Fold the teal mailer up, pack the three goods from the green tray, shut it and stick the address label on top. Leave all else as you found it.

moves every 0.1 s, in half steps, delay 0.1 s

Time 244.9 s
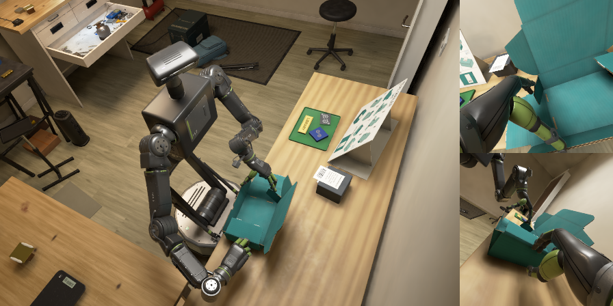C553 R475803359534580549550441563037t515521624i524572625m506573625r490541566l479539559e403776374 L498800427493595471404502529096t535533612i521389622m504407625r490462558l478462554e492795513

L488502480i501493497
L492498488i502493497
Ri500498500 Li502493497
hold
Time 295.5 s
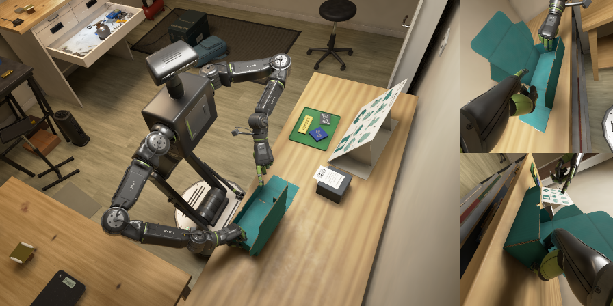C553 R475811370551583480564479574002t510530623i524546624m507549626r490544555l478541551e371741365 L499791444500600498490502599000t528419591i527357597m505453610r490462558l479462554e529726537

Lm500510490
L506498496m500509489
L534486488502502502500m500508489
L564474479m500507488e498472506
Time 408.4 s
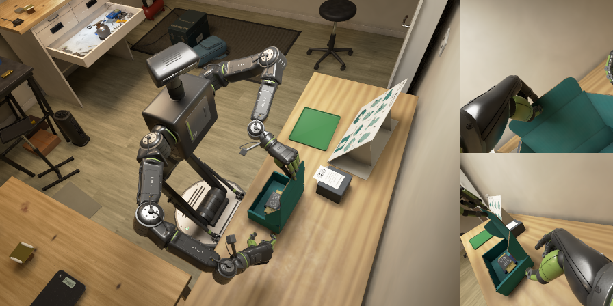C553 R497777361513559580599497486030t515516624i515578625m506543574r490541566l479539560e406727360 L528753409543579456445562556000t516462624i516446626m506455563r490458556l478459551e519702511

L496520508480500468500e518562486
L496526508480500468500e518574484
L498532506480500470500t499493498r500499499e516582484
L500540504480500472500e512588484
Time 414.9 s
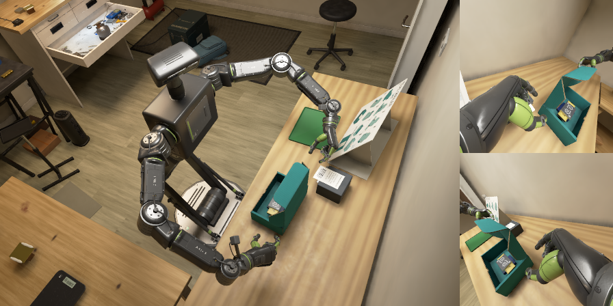C553 R500777359514559579599497484030t515516624i515578625m506543574r490541566l479539560e409727361 L559778449432559457448503586030t515484624i515422625m506456574r490460566l479461560e529727540

R530496516512504520500 L498496474512492518500
R536496522512502520500 L494496466512492518500
R538496535510500516500 L485496458510496514500
R539498553508496510500 L471498450506502508500
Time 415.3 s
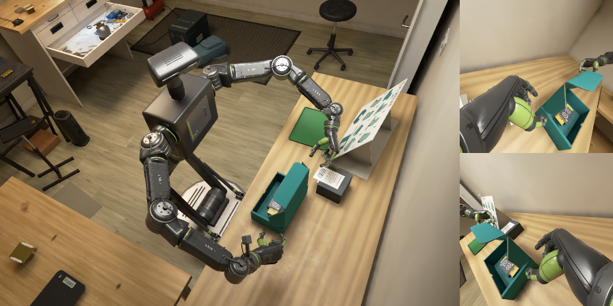C553 R506777362508554584598511483030t515516624i515578625m506543574r490541566l479539560e417727363 L559778443428554458444490583030t515484624i515422625m506456574r490460566l479461560e529726533

R533498564502496500500 L457498447500506500500
R523498568494498490500 L449498451494506494500
R511496564486500480500 L446498463488506486500
R499498560482500472500 L446498477482504476500
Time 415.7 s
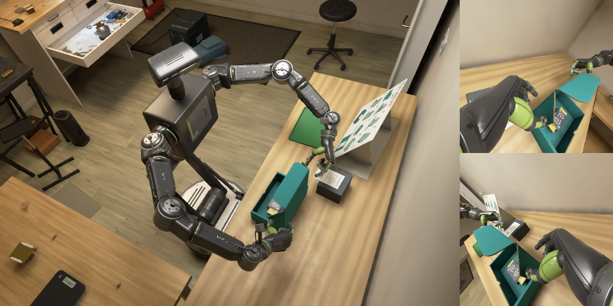C553 R514777376507554584598510486030t515516624i515578625m506543574r490541566l479539560e419725363 L549778430426554460448491585030t515484624i515422625m506456574r490460566l479461560e529725527

R489500552480500470500 L450500491480500470500
R483504544480502470500 L456502501480498468500t501500501
R480506536480502470500t501501500 L462506507478498470500
R476508532480500470500 L464510512478500470500
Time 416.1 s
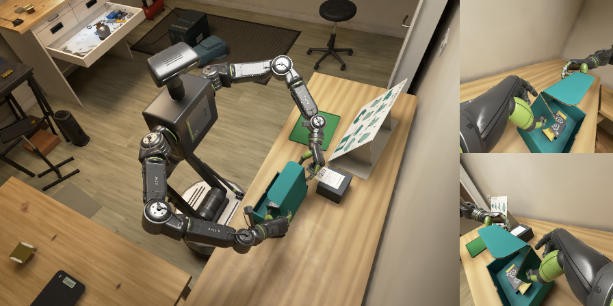C553 R513778385521563575598485486031t514515624i515578625m506543574r490541566l479539560e408728361 L540779428439563452449515585030t514484624i515422625m506456574r490460566l479461560e530728538

R476512528482500470500t501501500 L468512514480500470500
R478514524482500470500 L472512516480500472500
R476516520482500470500 L476516518480500472500t502499500i500501500
R476516518482500470500t501501501 L476518518480500472500
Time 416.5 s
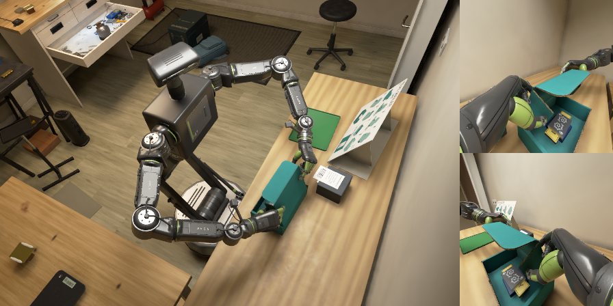C553 R509781390535567565592461490030t515516624i515578625m506543574r490541566l479539560e398736360 L534782430454567442456539581031t515485625i515421625m506456574r490460566l479461560e528739549

R478518518482500470500 L478518518482498472500
R480520518482500472500i500499500 L480520516482498472500i500502501
R480522516482500472500i500498500 L480524516480500472500
R480524516482498470500t502501500 L482526516480500472500
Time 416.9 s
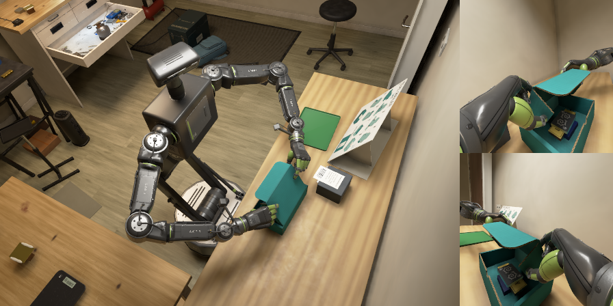C553 R505785392548567556583444496030t515516625i515579625m506543574r490541566l479539560e391744361 L530786433467567434465556575031t515484625i515421625m506456574r490460566l479461560e525751555

R482526514482498470500 L484526514480500472500i499503500
R484526512482500470500 L486528514480500472500t500499499
R488520510488500478500i500497500 L490522510484500480500i500503499
R494510506494500490500t501500499 L494512506492500490500
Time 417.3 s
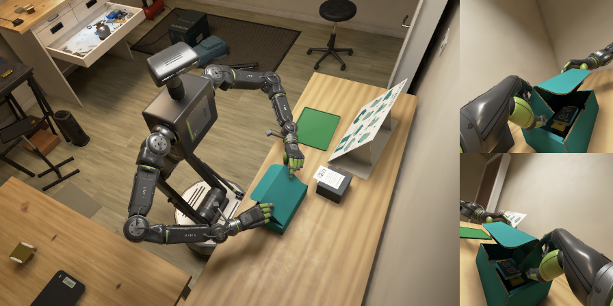C553 R501791394564562546567426507030t515516625i515579626m506543574r490541566l479539560e385756365 L527792435482561423481574564031t516484624i514421626m506456574r490460566l479461560e515772560

R500502504 L498504502498500498500i501504499
Ri500497499
hold
Ri500497500 L508488516504498504500t500500501i500502500
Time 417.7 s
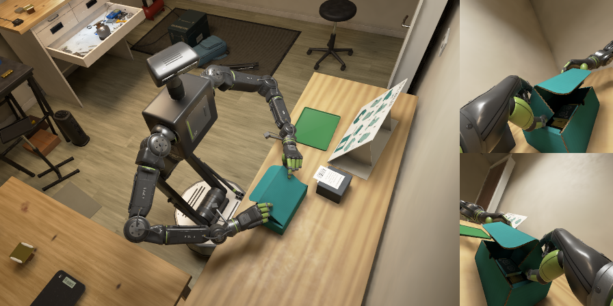C553 R501791395565561545565424508031t515515624i515578625m506543574r490541566l479539560e385757365 L527793435484560422482576562031t515485624i515422625m506456574r490460566l479461560e514773560

Ri500497500 L525468538510496510500
L525458542516490514500i500501500
L506462524520484514500i500498500
L490470506522480512500t500501500
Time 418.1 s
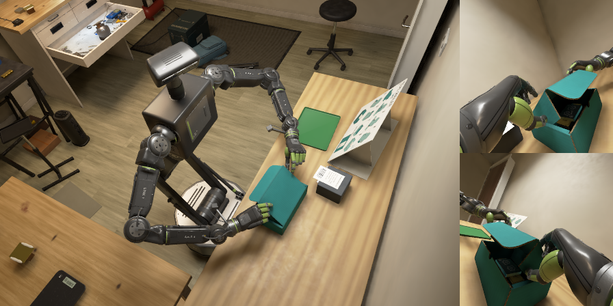C553 R501791395565561545565424508030t515515624i515578625m506543574r490541566l479539560e385757365 L531787442483566427473568568030t515485625i515423625m506456574r490460566l479461560e519758566

L484474498524478510500i500498500
Rt501502501 L480476496524476510500
L480478496524476510500
L480480498526478510500
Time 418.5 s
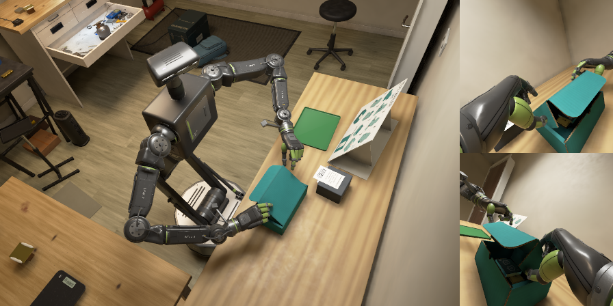C553 R501791395565561545565424508030t515516624i515578625m506543574r490541566l479539560e385757365 L528782442489576436457555572032t515486625i515421625m506456574r490460566l479461560e524743564

Rt500501500i501496500 L480480498526478510500
L480480498526478508500
L480482498526478508500
L480480498526478510500
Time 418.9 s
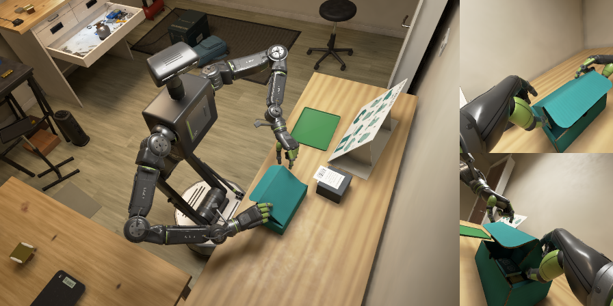C553 R501791395565561545565424508030t515516625i515578625m506543574r490541566l479539560e385757365 L524778442493587451439535571032t515486625i515421625m506456574r490460566l479461560e527723554

L480480498526478510500e499430446
L480480498524478510500e493434440
L476482496524478510500
Ri501495500 L470484486524478508500
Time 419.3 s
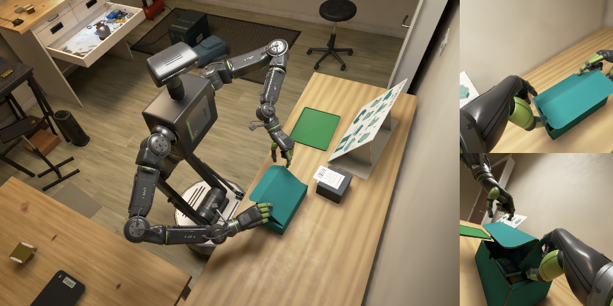C553 R501791394565561545565424508030t515516625i515578625m506543574r490541566l479539560e385757365 L520775441493594467425517564032t515486625i515421625m506456574r490460566l479461560e526709542

L462486467522480508500
L453494449516486506500
L447506433e483488398
L455524441496498492500
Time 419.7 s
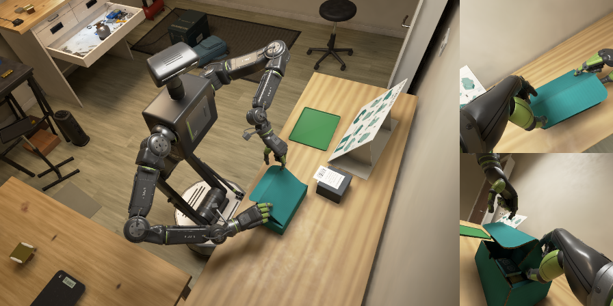C553 R501791394565561545565424508030t515516625i515578626m506543574r490541566l479539560e385757365 L511773433492598480417505555032t515486625i515421625m506456574r490460566l479461560e522703521

Rt500501499 L470540466488498480500
R498490486498498500500i500495499 L484536488486500480500
R495472456494494502500 L494514500490500490500
R501464442488488506500t500501500
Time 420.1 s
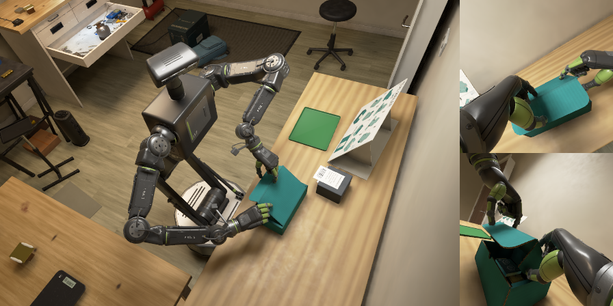C553 R500790392564562546565425510029t515516624i516575625m506543574r490541566l479539560e385754364 L506780425503596473418518554032t515486625i515421625m506456574r490460566l479461560e522708512

R515474454480482510500i499502500 L498500502
R524486466476480512500t500499501i499504501
R528490474476478514500
R528492478476478514500
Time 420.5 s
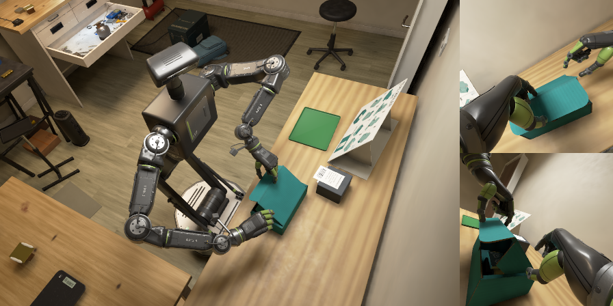C553 R503786381553573544568433529029t515516624i515576625m506543574r490541566l479539560e395746361 L506780425504596472418519554032t515486625i515420625m506456574r490460566l479461560e522708511

R528492480474478514500
R528492480474478514500
R530492480476478514500
R530494482476478514500
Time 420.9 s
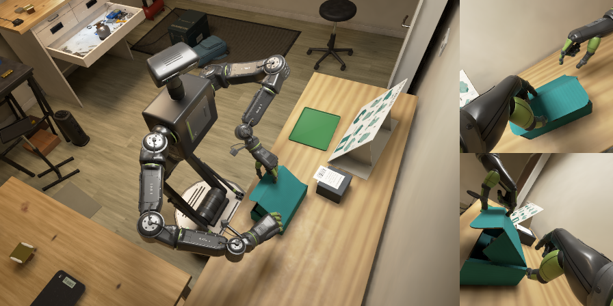C553 R508786376539584538568446550030t515516625i515577626m506543574r490541566l479539560e405743361 L506780425504596472418519554032t515486625i515420625m506456574r490460566l479461560e522708511

R532496486474478514500
R540502497474480512500
R552510513476482510500
R560522531482488506500 Li500501501
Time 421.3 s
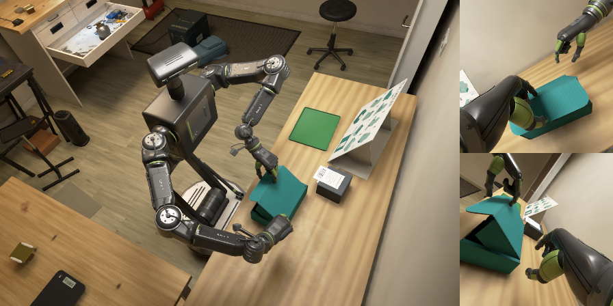C553 R517787373523594525562466571030t515516625i515577626m506543574r490541566l479539560e427738365 L506780425504596472418519554032t515486625i515420625m506456574r490460566l479461560e522708511

R561534551490498502500e566508531
R557540567496504498500e550514527
R553540573
R547540579
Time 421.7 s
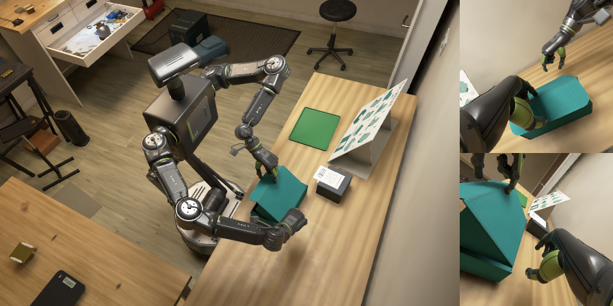C553 R531795384521596520561471574030t515516625i515577626m506543574r490541566l479539560e439740372 L506780425504596472418519554033t515486625i515420626m506456574r490460566l479461560e522708511

R539540583502500500500 Li501502499
R527528566502498500500
R510512532
hold
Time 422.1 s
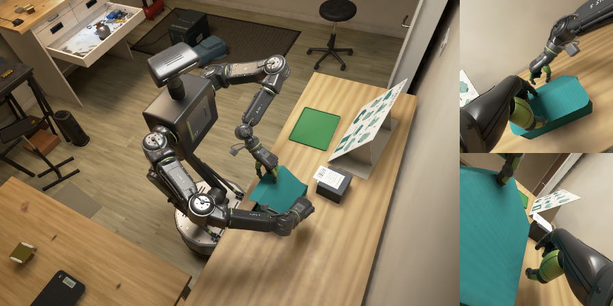C553 R539803398520596521560471574030t515516625i515577626m506543574r490541566l479539560e445744377 L506780425504596472418519554032t515486625i516421625m506456574r490460566l479461560e522708511

R496496500
Li499501500
hold
hold
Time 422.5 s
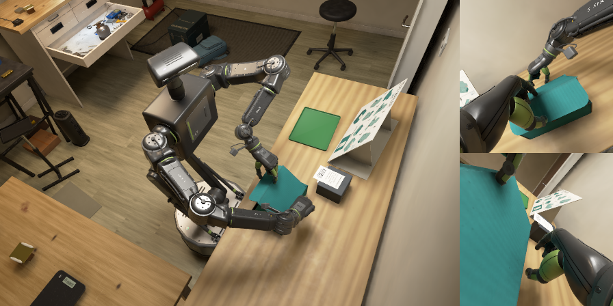C553 R539803398521595521560470574030t515516625i515577626m506543574r490541566l479539560e445744376 L506780425504596472418519554033t515486625i515420625m506456574r490460566l479461560e522708511

R498496504 Li500502500
R496496504
Li500502500
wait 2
R488508512504496504500
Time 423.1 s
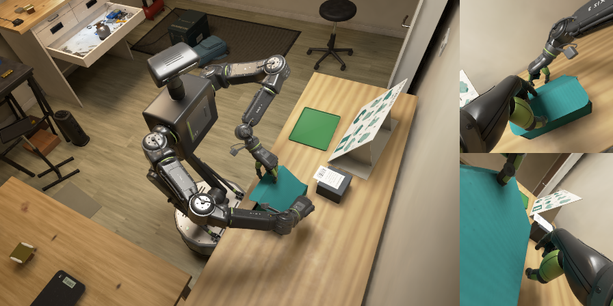C553 R538803398521595521560470574030t515516625i515577626m506543574r490541566l479539560e445744376 L506780425504596472418519554032t515486625i515421625m506456574r490460566l479461560e522708511

R480516518506492506500 L500500504500500498500
R484510514504494504500 L500504506492502486500
L502510506484502476500
R498498502 L504516502480500472500e510556484
